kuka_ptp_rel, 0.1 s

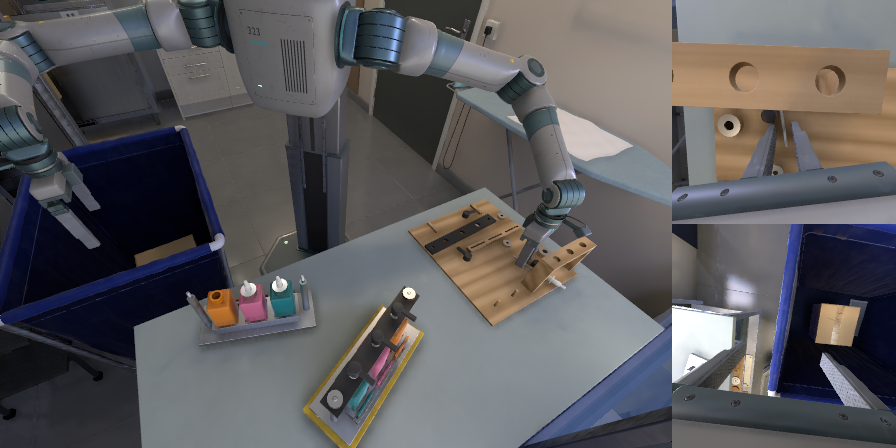R joints 84 57 -92 108 -96 85 -84, 565 -339 230, 0 0 -100, -70 -71 0, 128. L joints 115 123 -139 90 72 -58 33, 160 780 23, 5 8 -100, 82 -57 0, 27. Torso joints 859. Base. Camera 865 381 789, -64 -20 -74, -30 95 1

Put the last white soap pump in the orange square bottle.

L: GRIP(0.0)
